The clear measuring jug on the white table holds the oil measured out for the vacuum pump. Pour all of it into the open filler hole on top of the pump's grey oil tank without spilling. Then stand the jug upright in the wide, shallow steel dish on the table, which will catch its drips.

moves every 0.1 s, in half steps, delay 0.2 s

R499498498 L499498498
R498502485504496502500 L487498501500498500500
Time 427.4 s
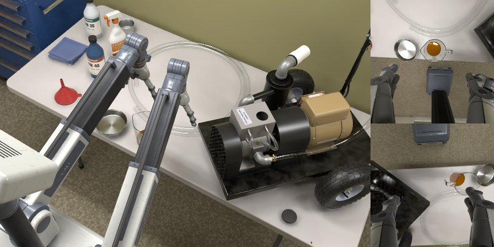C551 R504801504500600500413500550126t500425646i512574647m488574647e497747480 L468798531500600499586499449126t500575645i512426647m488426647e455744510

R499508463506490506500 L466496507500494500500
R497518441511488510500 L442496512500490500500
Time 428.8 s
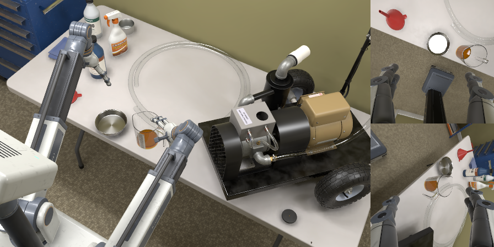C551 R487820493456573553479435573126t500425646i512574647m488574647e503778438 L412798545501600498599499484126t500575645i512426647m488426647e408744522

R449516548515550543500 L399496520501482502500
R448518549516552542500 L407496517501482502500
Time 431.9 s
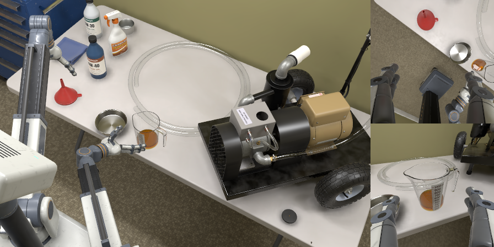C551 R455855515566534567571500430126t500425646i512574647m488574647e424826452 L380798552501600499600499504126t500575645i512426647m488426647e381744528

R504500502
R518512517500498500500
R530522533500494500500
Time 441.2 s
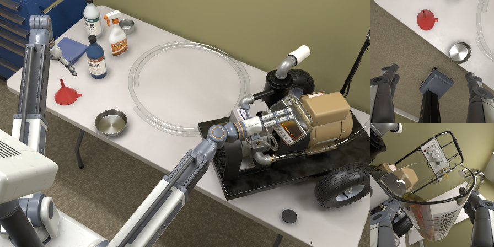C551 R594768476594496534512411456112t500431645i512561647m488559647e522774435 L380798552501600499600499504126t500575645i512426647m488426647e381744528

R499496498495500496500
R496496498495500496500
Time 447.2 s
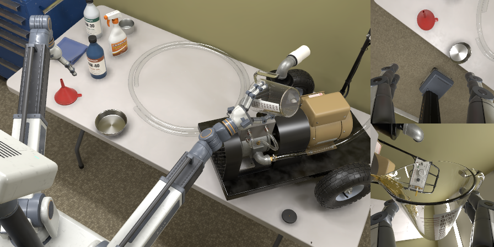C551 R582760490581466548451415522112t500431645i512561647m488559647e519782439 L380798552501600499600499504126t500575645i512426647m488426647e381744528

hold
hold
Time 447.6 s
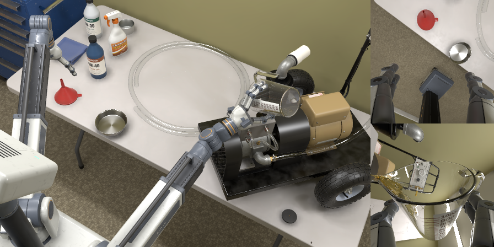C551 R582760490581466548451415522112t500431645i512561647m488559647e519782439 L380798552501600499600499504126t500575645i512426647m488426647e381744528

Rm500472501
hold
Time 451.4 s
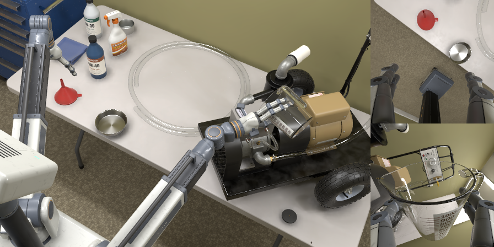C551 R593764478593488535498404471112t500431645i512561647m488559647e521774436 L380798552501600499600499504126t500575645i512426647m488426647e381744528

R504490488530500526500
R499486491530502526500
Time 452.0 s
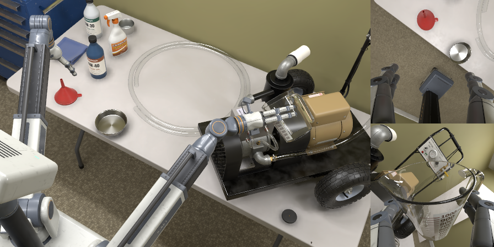C551 R592761476594504534525421443112t500431645i512561647m488559647e520764435 L380798552501600499600499504126t500575645i512426647m488426647e381744528

R433474518527496525500
R422476522528492527500
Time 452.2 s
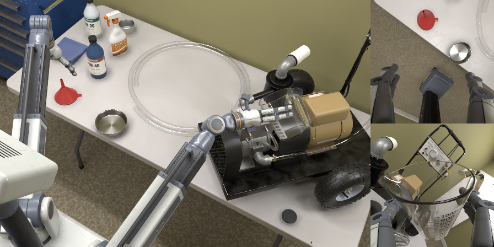C551 R587759478593510536532430436112t500431645i512561647m488559647e517759435 L380798552501600499600499504126t500575645i512426647m488426647e381744528

R412480528528490527500
R405486533526490526500
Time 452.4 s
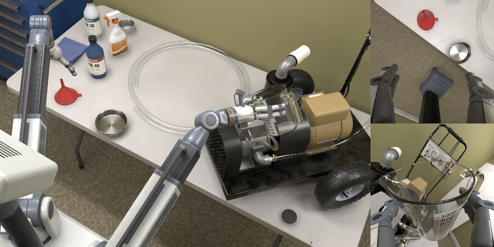C551 R579757480591515539540440430112t500431645i512561647m488559647e511755435 L380798552501600499600499504126t500575645i512426647m488426647e381744528

R398492537523488526500
R397496538522488524500
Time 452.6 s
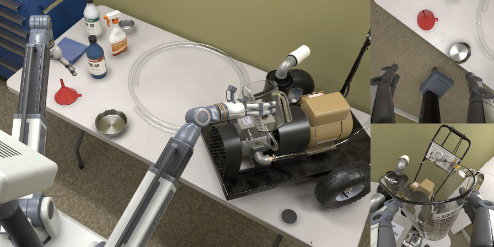C551 R569756484588520544548452427112t500431646i512561647m488559647e505752435 L380798552501600499600499504126t500575645i512426647m488426647e381744528

R398500540519486523500
R399506541518486522500
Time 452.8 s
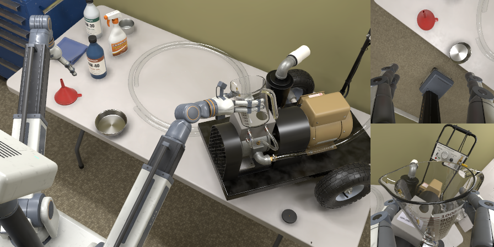C551 R558756488584524550555462426112t500431646i512561647m488559647e498750436 L380798552501600499600499504126t500575645i512426647m488426647e381744528

R399510541515486521500
R399512541514486519500
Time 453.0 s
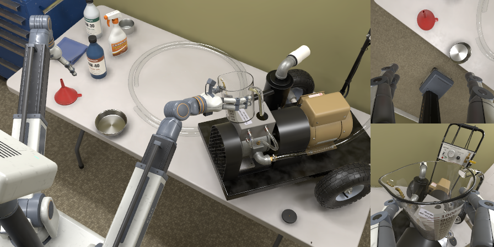C551 R548757493579527555561471426112t500431646i512561647m488560647e492750437 L380798552501600499600499504126t500575645i512426647m488426647e381744528

R400516540512484516500
R401522542509484515500
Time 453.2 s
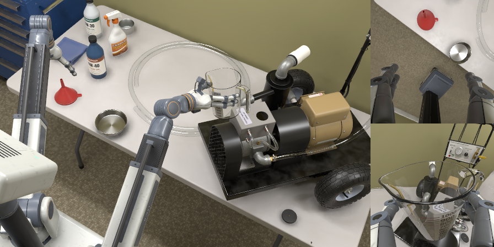C551 R537758497574529560567480428112t500431646i512561647m488560647e486750438 L380798552501600499600499504126t500575645i512426647m488426647e381744528

R401524542509484515500
R403526541508484514500
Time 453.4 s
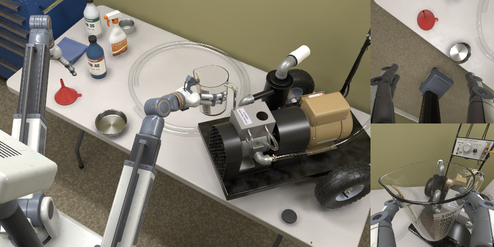C551 R527761502569531566571486431112t500431646i512561647m488560647e480751439 L380798552501600499600499504126t500575645i512426647m488426647e381744528

R403530541507484512500
R404532543505484511500
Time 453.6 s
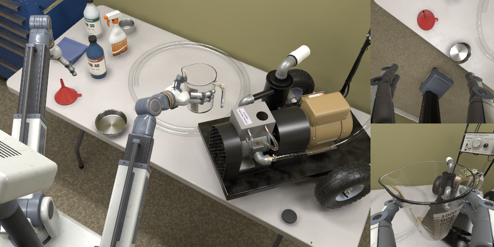C551 R517764507564532570575492435112t500431646i512561647m488560647e474753440 L380798552501600499600499504126t500575645i512426647m488426647e381744528

R406534542502486508500
R408538541503486505500
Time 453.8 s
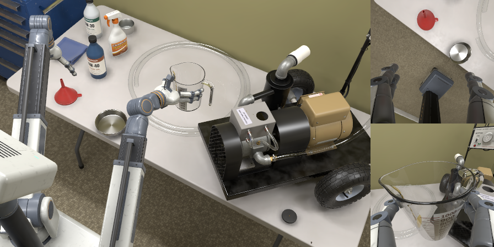C551 R506767511559533574579496439112t500431646i512561647m488560647e469755442 L380798552501600499600499504126t500575645i512426647m488426647e381744528

R408542541502484503500
R409544542501484502500
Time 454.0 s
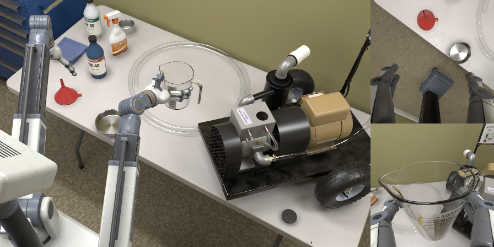C551 R497771516555533577582498443112t500431646i512561647m488560647e463758445 L380798552501600499600499504126t500575645i512426647m488426647e381744528

R410546541501486502500
R412548540501486502500
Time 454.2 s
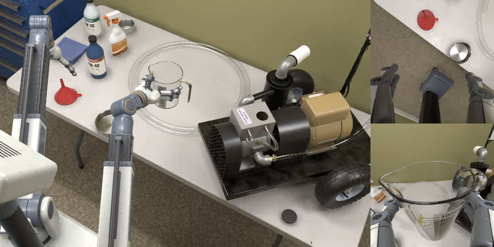C551 R487776521550533580585499447112t500431646i512561647m488560647e457762447 L380798552501600499600499504126t500575645i512426647m488426647e381744528

R414552539500486500500
R415556538500486500500
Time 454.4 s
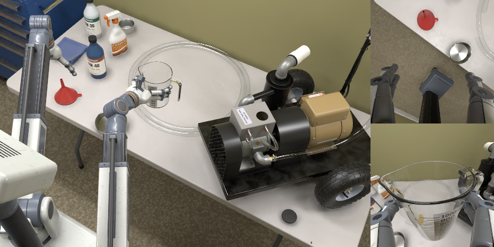C551 R478782525546533582587500451112t500431646i512561647m488560647e452766450 L380798552501600499600499504126t500575645i512426647m488426647e381744528

R417560537500486500500
R419564536500486500500
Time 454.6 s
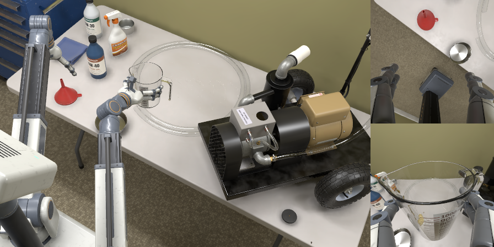C551 R469788530542533584589499455112t500431646i512561647m488560647e447771453 L380798552501600499600499504126t500575645i512426647m488426647e381744528

R420568535500488500500
R425570534500488500500
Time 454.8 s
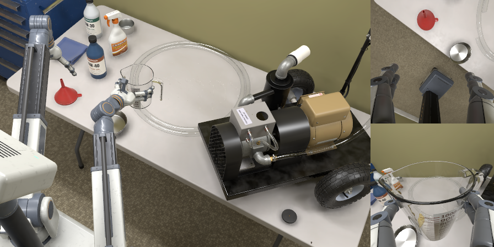C551 R460795534538533586591499460112t500431646i512561647m488560647e441777456 L380798552501600499600499504126t500575645i512426647m488426647e381744528

R428574532500488500500
R432578530500490500500
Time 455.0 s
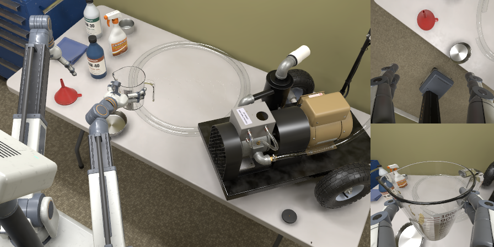C551 R452802538535533588593499463112t500431646i512561647m488560647e436783459 L380798552501600499600499504126t500575645i512426647m488426647e381744528

R437582527499492503500
R441586527499492503500
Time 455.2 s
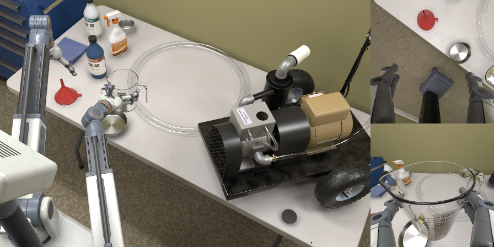C551 R445811541532533589594499466112t500431646i512561647m488560647e432790462 L380798552501600499600499504126t500575645i512426647m488426647e381744528

R448590523500492500500
R452592520
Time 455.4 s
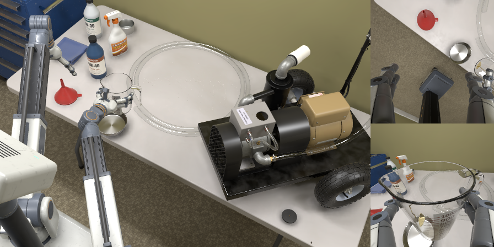C551 R439820544529534589595500469112t500431646i512561647m488560647e428797465 L380798552501600499600499504126t500575645i512426647m488426647e381744528

R460586515500496500500
R470574512
